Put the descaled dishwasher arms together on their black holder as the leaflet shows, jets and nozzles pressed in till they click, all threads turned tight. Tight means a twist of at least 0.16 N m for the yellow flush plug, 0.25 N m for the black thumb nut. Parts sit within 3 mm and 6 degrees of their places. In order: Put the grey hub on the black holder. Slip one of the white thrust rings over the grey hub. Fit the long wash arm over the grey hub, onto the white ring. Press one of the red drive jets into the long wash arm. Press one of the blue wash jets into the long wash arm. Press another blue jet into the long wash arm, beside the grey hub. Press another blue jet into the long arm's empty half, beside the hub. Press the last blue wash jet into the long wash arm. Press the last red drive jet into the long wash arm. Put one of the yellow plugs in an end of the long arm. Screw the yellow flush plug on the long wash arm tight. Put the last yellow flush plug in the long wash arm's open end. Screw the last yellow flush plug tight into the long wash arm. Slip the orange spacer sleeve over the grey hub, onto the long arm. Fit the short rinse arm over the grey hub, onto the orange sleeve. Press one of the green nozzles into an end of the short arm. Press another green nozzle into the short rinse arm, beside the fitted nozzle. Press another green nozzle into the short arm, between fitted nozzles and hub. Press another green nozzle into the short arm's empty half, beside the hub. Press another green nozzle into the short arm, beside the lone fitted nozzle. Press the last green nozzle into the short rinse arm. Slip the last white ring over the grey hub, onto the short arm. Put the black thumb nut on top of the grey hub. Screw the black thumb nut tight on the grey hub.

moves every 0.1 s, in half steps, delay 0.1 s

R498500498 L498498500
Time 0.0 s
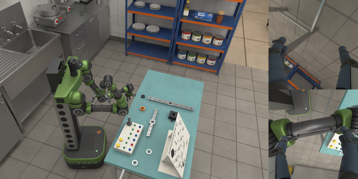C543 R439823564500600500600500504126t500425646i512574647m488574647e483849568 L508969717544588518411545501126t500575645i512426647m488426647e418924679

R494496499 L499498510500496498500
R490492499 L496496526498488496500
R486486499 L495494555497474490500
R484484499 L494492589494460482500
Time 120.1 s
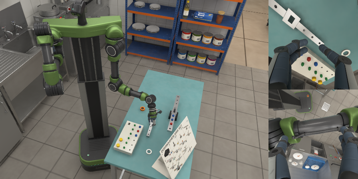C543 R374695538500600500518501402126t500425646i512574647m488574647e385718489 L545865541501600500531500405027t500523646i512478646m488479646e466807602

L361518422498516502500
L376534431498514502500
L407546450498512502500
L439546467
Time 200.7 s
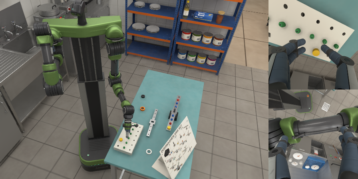C543 R373695538500600500518501402126t500425646i512574647m488574647e385718489 L494871515501600500493500400038t500528645i512473647m488473646e464806613

L428516484498514502500
L461514491
hold
hold
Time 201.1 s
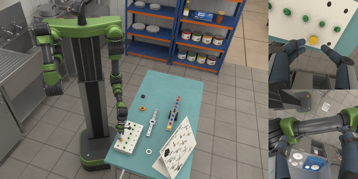C543 R373695538500600500518501402126t500425646i512574647m488574647e385718489 L483873512500600500486500401038t500528645i512473647m488473646e466806614

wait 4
L500500500
L502500500
hold
hold
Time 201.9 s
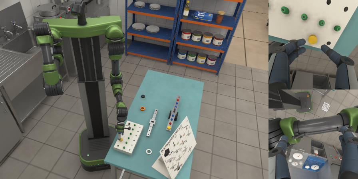C543 R373695538500600500518500402126t500425646i512574647m488574647e385718489 L482873512500600499485499401038t500528645i512473647m488473646e467806613

hold
hold
L500512504
L500526504502500500500
L500542504
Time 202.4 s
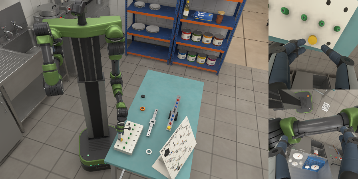C543 R373695538500600500518500402126t500425646i512574647m488574647e385718489 L483874512500600499485499401038t500528645i512473647m488473646e467806613

L500550502
L500546502
L500534502
L500518502
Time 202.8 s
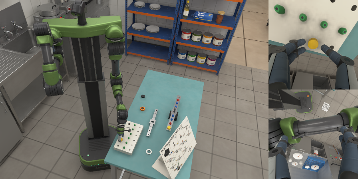C543 R373695538500600500518500402126t500425646i512574647m488574647e385718489 L483881512500600501485501401038t500528645i512473647m488473646e467806612

L500508502
hold
hold
hold
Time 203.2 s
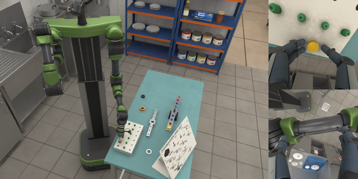C543 R373695538500600500518500402126t500425646i512574647m488574647e385718489 L483884512500600500485500401038t500528645i512473647m488473646e467806611

Lt500496500i500504500m500504500
Lt500495500i500505500
Li500505500m500504500
Lt500495500i500505500m500504500
Lt500495500i500505500m500504500
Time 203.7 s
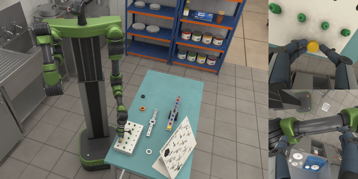C543 R373695538500600500518500402126t500425646i512574647m488574647e385718489 L483884512500600500485500401029t500524645i512477647m488477646e467806611

Lt500495500i500505500m500504500
Lt500501500i500505500m500504500
Lt500499500i500501500m500499500
Lt500493498i500504499m500504499
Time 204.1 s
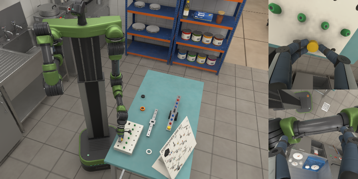C543 R373695538500600500518501402126t500425646i512574647m488574647e385718489 L483884512500600500485500401024t500522646i512481647m488481647e467806611

Lt500485495i500508497m500508497
L500498502t500487495
L500492502t500489496i500509497
L500484502m500508497
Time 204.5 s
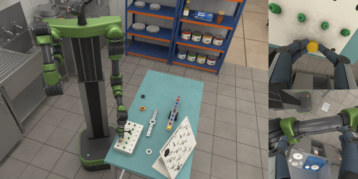C543 R373695538500600500518501402126t500425646i512574647m488574647e385718489 L483884512500600500485500401020t500519645i512481647m488481646e467806611

L500476502t500489496i500510496m500509497
L498472502
L498458502
L498440502t500488496
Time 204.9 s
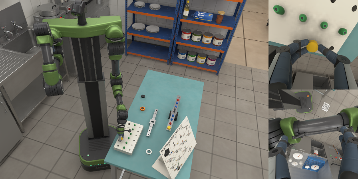C543 R373695538500600500518500402126t500425646i512574647m488574647e385718489 L483880512500600500485500401020t500519645i512481646m488481646e467806612

L500406500m500510497
L500374500i500511497
L500350502i500511496
L500340504t500486494i500512495m500511496
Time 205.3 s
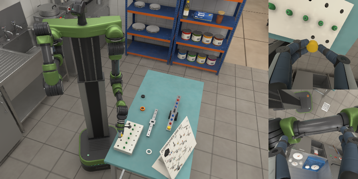C543 R373695538500600500518501402126t500425646i512574647m488574647e385718489 L483865512500600500485500401020t500519645i512481647m488481646e466806614

L505340508i500513495m500512496
L511350515502496500500
L535382535502486500500t500486495
L563418559502474500500
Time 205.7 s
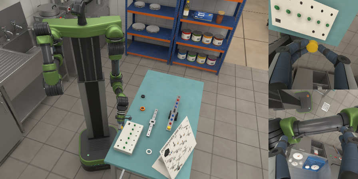C543 R373695538500600500518501402126t500425646i512574647m488574647e385718489 L484840513500600500486500401020t500518644i512481646m488481646e467806612

L592456584502464500500
L609478603500456500500
L618492612500452498500
L621498616500450498500
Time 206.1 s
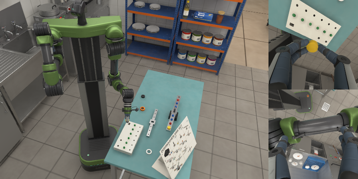C543 R373695538500600501518501402126t500425646i512574647m488574647e385718489 L498832525499600500506500400020t500518645i512481646m488481646e463806616

L622500614502450498500
L622502614502452498500
L622502614502452498500
L625500616502452498500
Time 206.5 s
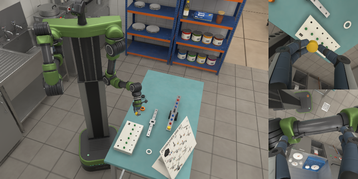C543 R373695538500600500518500402126t500425646i512574647m488574647e385718489 L518832543499600500532500405020t500518645i512481646m488481646e453804617

L625500616502450498500
L625500618502450500500
L625502618502450500500
L625500618502450498500
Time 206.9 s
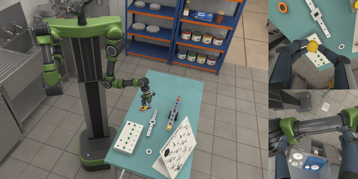C543 R373695538500600501518501402126t500425646i512574647m488574647e385718489 L537832561499600499557500418020t500518645i512481646m488481646e452805608

L625500616502450498500
L625500616502450498500
L626500615502450498500
L626500615502450498500
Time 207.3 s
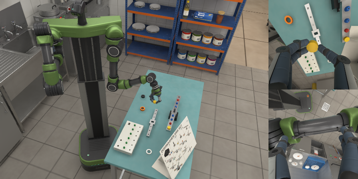C543 R373695538500600500518500402126t500425646i512574647m488574647e385718489 L557832579499600499577500436020t500518645i512481646m488481646e462807601

L625500618502450500500
L625500616502450500500
L625498618502450500500
L625500616502452498500
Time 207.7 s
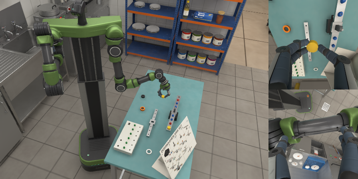C543 R374695538500600500518500402126t500425646i512574647m488574647e385718489 L577833597499600499591501459020t500518645i512481646m488481646e479807600

L620504612502452498500
L612514605502456498500
L588544583502464498500
L561580559502476498500
